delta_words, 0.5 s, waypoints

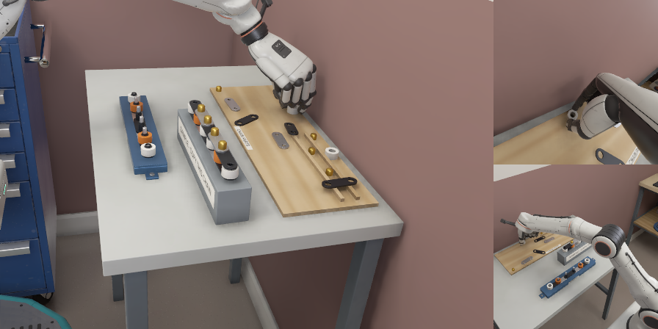R 155 509 1163, 17 95 26, 83 0 -56, 11, tips 21 43 177, 22 87 178, 10 62 92, -14 58 82, -31 59 74. Base. Camera 1392, 4 51 86, 100 -8 0

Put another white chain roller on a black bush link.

R left 82 up 28 near 29 close 11t501510497i501490497m499502497r500501498l501500499 B500500500
